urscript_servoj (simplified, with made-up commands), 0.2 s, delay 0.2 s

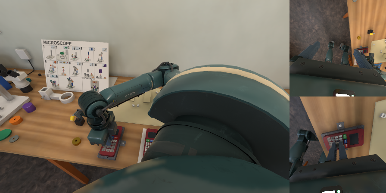R joints 56 53 -71 132 -111 96 48, 318 -182 836, 0 0 -100, 44 -90 0, 9. L joints 121 24 -98 83 -63 98 -122, 471 96 1120, 0 0 -100, 0 -100 0, 110. Torso joints 353. Base. Head -57 43. Camera 75 -69 1286, 40 -61 -68, -84 -55 0
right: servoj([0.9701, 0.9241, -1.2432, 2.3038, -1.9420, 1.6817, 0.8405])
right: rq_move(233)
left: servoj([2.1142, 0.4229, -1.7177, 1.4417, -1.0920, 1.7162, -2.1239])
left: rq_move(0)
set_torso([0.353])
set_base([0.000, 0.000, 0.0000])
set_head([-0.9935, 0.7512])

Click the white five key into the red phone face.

right: servoj([0.9657, 0.9235, -1.2452, 2.3019, -1.9482, 1.6751, 0.8391])
right: rq_move(239)
set_base([0.000, 0.000, -0.0001])
set_head([-0.9920, 0.7500])
